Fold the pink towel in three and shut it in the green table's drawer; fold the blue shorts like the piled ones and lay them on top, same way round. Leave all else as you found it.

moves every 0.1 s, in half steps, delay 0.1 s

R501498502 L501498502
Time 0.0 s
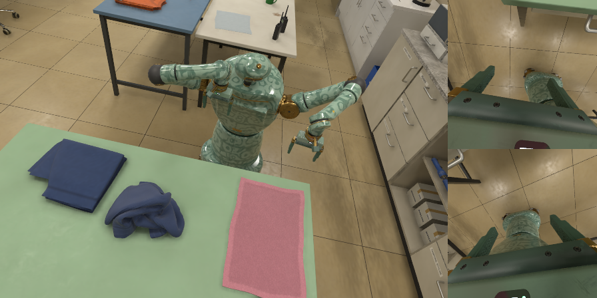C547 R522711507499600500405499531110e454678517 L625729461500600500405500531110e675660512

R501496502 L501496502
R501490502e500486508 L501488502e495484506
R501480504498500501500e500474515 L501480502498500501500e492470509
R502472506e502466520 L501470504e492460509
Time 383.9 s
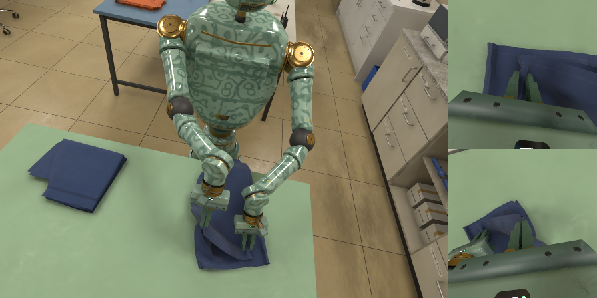C547 R513701352493591458401499515002e485659440 L553734349501591458400500497015e598669427

L498498501500500500493
L500500500500500500493
L500500500500500500494
L501498502500500500494
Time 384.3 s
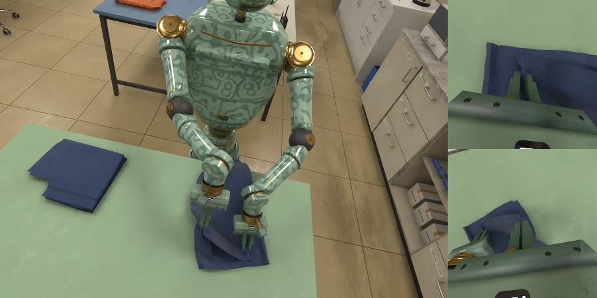C547 R513701352493591458401499515002e485659440 L552734349501591458400500497011e597669426

L501500502
hold
R500500500
hold
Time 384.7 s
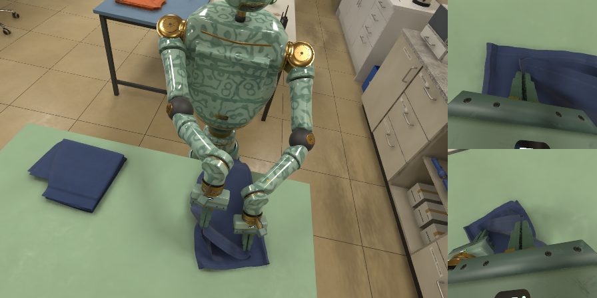C547 R513700353493591458401499515002e485659440 L552733349501591458400500497005e598669426

hold
L501502502500500500490
hold
L502494499
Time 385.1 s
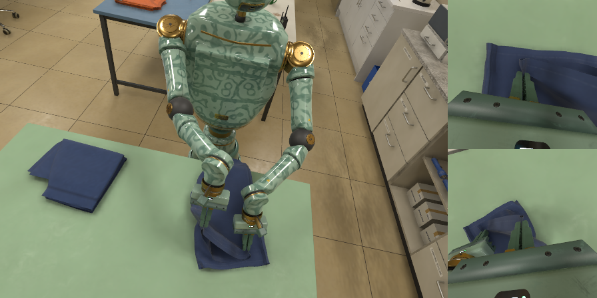C547 R513701352493591458401499515002e485659440 L552733349501591458400500498003e598669426

L502484499
L504478499
L502478499
L501478498
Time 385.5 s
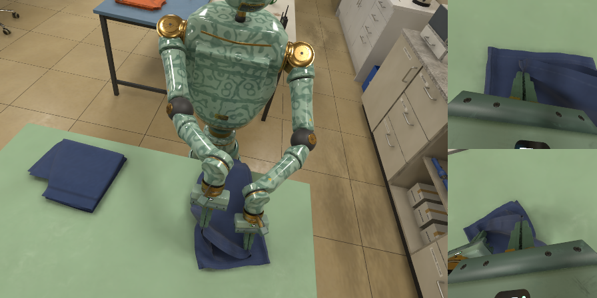C547 R513701352493591458401499515002e485659440 L553730349501591458400500498003e599669426

L503480497
L502486499
hold
hold
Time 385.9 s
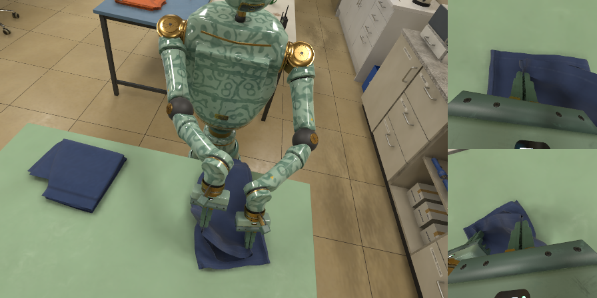C547 R513701352493591458401499515002e485659440 L553727348501591458400500498003e600668426

L500500500
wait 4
B501506500
B501518500
B501531500
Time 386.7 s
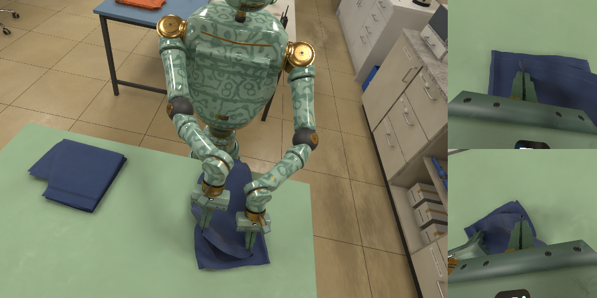C547 R514701352493591458401500515002e486659440 L554727348501591458400500498003e601668425

B502536500
B502533500
B501523500
hold
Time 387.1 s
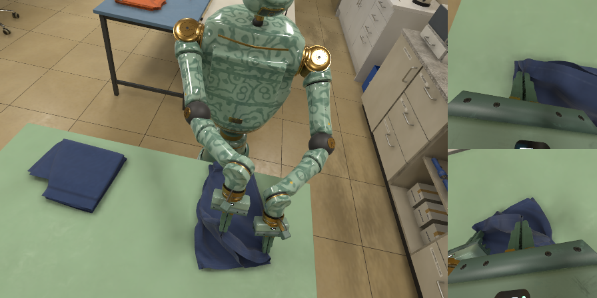C547 R529701349493591459401499515002e500659437 L569727345501591458400499498003e614668423

hold
hold
hold
hold
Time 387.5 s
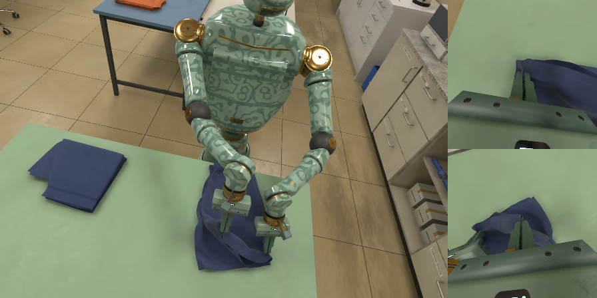C547 R529701349493591458401500515002e502659436 L569727345501591458400500498003e616668422

hold
hold
hold
hold
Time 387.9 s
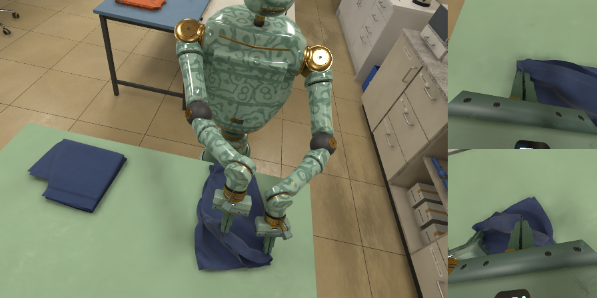C547 R529701349493591458401499515002e502659436 L570727345501591458400500498003e616668422

hold
hold
R495504497497496497500 L501498502501500502500
R491510492492490494500 L501496502499500504500
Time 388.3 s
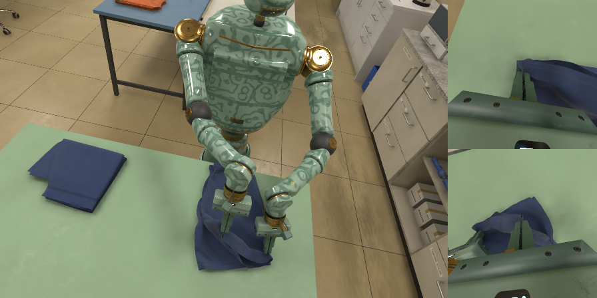C547 R529701349493591458401500515002e502659436 L570727345501591458400500498003e616668422

R489514491490488493500 L501496502500500506500
R489514491490488493500 L500498500500500506500
R489514491491488492500 L500498500500502506500
R489514491491488492500 L501496502500502506500
